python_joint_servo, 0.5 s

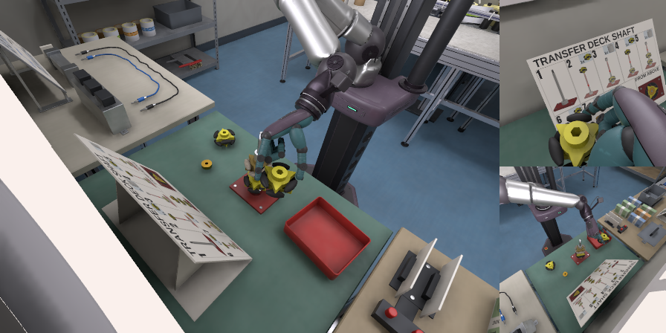R joints 36 58 83 115 60 -61 -32, 581 192 257, 39 53 -75, 80 -59 -1, 48, tips 15 6 124, 16 93 127, 6 45 63, -10 42 56, -22 41 51. Torso joints 696. Camera 852 411 655, -44 -51 -74, -79 61 4
arm.servo_j([0.634, 1.021, 1.451, 2.008, 1.046, -1.071, -0.561])
arm.gripper.move(0.048)
arm.move_thumb(0.015, 0.006, 0.124)
arm.move_index(0.016, 0.093, 0.127)
arm.move_middle(0.006, 0.045, 0.063)
arm.move_ring(-0.010, 0.042, 0.056)
arm.move_little(-0.022, 0.041, 0.051)
torso.move(0.696)

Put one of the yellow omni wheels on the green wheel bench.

arm.servo_j([0.265, 1.266, 1.207, 1.757, 0.803, -1.113, -0.430])
arm.gripper.move(0.032)
arm.move_thumb(0.018, 0.027, 0.122)
arm.move_index(0.016, 0.076, 0.128)
arm.move_ring(-0.010, 0.043, 0.055)
arm.move_little(-0.021, 0.041, 0.051)
torso.move(0.695)
